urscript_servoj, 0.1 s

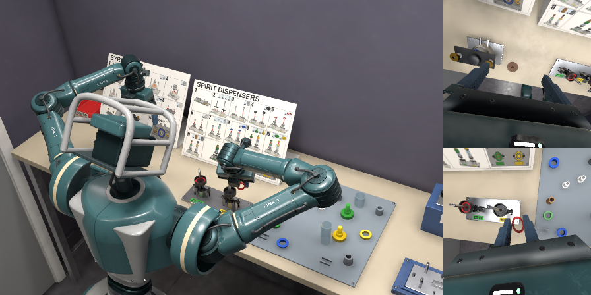R joints 118 45 -106 134 -99 71 75, 395 -115 1053, 43 13 -89, 29 -96 0, 25. L joints 122 57 -108 92 -73 99 -147, 467 333 1121, 0 0 -100, 0 -100 0, 110. Torso joints 410. Base. Camera -631 -781 2175, 64 45 -62, 53 -85 -7
servoj([2.0544, 0.7836, -1.8555, 2.3376, -1.7334, 1.2418, 1.3031]) # right
rq_move(197) # right
servoj([2.1261, 0.9984, -1.8782, 1.6017, -1.2731, 1.7279, -2.5594]) # left
rq_move(0) # left
set_torso([0.410])
set_base([0.000, 0.000, 0.0000])

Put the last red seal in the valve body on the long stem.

servoj([2.0590, 0.6600, -1.8057, 2.2915, -1.7280, 1.2277, 1.3249]) # right
rq_move(198) # right
servoj([2.1254, 0.9986, -1.8782, 1.6027, -1.2733, 1.7264, -2.5584]) # left
set_base([0.000, 0.000, 0.0001])
